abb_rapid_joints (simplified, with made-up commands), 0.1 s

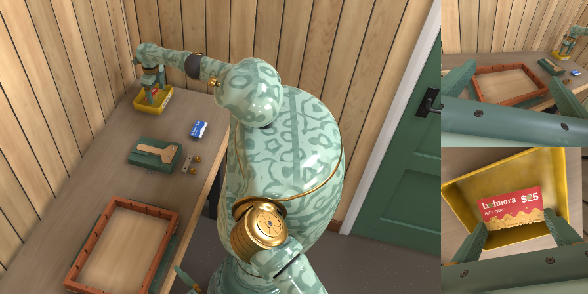R joints 62 47 -47 17 93 -93 -166, 449 -630 900, -6 1 -100, -35 -94 1, 84. L joints -65 41 47 139 -51 45 -97, 273 298 1128, 67 -72 -15, -73 -68 3, 110. Torso joints 420. Base. Camera 102 727 2138, 4 -66 -75, -100 -6 1
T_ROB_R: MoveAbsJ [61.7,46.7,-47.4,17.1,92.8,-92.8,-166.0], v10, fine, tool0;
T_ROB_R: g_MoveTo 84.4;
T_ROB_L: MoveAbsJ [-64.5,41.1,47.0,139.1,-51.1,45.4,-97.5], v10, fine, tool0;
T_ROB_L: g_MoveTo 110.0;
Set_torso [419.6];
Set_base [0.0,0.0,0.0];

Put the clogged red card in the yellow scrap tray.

T_ROB_R: MoveAbsJ [62.0,46.3,-47.6,16.2,92.4,-92.3,-166.5], v40, fine, tool0;
T_ROB_R: g_MoveTo 75.0;
T_ROB_L: MoveAbsJ [-64.5,41.2,47.0,139.1,-51.0,45.4,-97.4], v10, fine, tool0;
Set_base [0.1,0.1,0.0];
